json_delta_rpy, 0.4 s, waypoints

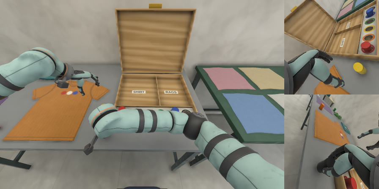R 383 178 73, 0 0 -100, 65 76 0, 31, tips 12 16 104, 17 59 106, 3 60 105. L 549 246 162, 0 0 -100, -82 58 0, 66, tips 13 0 105, 17 -79 106, 3 -79 106. Base. Head 0 35. Camera 184 2 506, 69 0 -73, 0 -100 0

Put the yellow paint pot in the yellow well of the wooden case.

{"right": {"position": {"x": 4.2, "y": -31.6, "z": 30.5}, "rotation": {"roll": 0.0, "pitch": 0.0, "yaw": -1.5}, "grip": 0.18, "thumb": {"thumb_x": 2.0, "thumb_y": 23.1, "thumb_z": -6.0}, "index": {"index_x": 0.1, "index_y": -14.0, "index_z": -4.0}, "middle": {"middle_x": 0.1, "middle_y": -8.0, "middle_z": -3.0}}, "left": {"position": {"x": -2.7, "y": -5.7, "z": -4.8}, "thumb": {"thumb_x": 0.1, "thumb_y": 0.3, "thumb_z": 0.0}, "index": {"index_x": 0.0, "index_y": -0.2, "index_z": 0.0}, "middle": {"middle_x": -0.1, "middle_y": -0.2, "middle_z": 0.0}}, "base": {"forward": 0.0, "left": -0.1, "turn_left": 0.0}, "head": {"pan": 0.1, "tilt": 0.0}}
